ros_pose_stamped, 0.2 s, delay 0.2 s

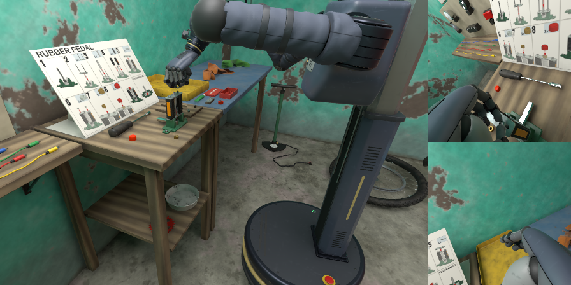R 511 -286 1089, 65 50 -57, 64 -76 7, 96, tips 15 -12 123, 21 106 124, 4 106 125, -13 107 122, -28 104 102. L 562 46 934, 0 -1 -100, -67 -74 1, 0, tips 18 -35 106, 19 -55 108, 7 -45 65, -10 -43 57, -22 -41 52. Base. Camera 271 870 1190, 16 -86 -48, -98 -20 3
right_pose: {position: {x: 0.5113, y: -0.2859, z: 1.0894}, orientation: {x: -0.827, y: -0.319, z: -0.445, w: 0.129}}
right_gripper: {position: 0.0960}
right_thumb: {thumb_x: 0.0149, thumb_y: -0.0120, thumb_z: 0.1231}
right_index: {index_x: 0.0211, index_y: 0.1057, index_z: 0.1242}
right_middle: {middle_x: 0.0039, middle_y: 0.1063, middle_z: 0.1253}
right_ring: {ring_x: -0.0125, ring_y: 0.1067, ring_z: 0.1216}
right_little: {little_x: -0.0282, little_y: 0.1044, little_z: 0.1022}
left_pose: {position: {x: 0.5623, y: 0.0463, z: 0.9343}, orientation: {x: 0.933, y: -0.359, z: 0.001, w: 0.004}}
left_gripper: {position: 0.0002}
left_thumb: {thumb_x: 0.0180, thumb_y: -0.0346, thumb_z: 0.1061}
left_index: {index_x: 0.0192, index_y: -0.0549, index_z: 0.1083}
left_middle: {middle_x: 0.0068, middle_y: -0.0447, middle_z: 0.0649}
left_ring: {ring_x: -0.0100, ring_y: -0.0426, ring_z: 0.0571}
left_little: {little_x: -0.0216, little_y: -0.0406, little_z: 0.0522}
base: {forward: 0.0000, left: 0.0000, turn_left: 0.000}

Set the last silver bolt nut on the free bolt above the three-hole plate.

right_pose: {position: {x: 0.5116, y: -0.2862, z: 1.0891}, orientation: {x: -0.827, y: -0.319, z: -0.445, w: 0.129}}
left_pose: {position: {x: 0.5623, y: 0.0464, z: 0.9324}, orientation: {x: 0.933, y: -0.359, z: 0.021, w: 0.000}}
left_gripper: {position: 0.0003}
left_thumb: {thumb_x: 0.0177, thumb_y: -0.0384, thumb_z: 0.1047}
left_index: {index_x: 0.0197, index_y: -0.0514, index_z: 0.1065}
left_middle: {middle_x: 0.0068, middle_y: -0.0442, middle_z: 0.0653}
left_ring: {ring_x: -0.0103, ring_y: -0.0419, ring_z: 0.0572}
left_little: {little_x: -0.0212, little_y: -0.0405, little_z: 0.0528}
base: {forward: 0.0002, left: 0.0000, turn_left: 0.000}
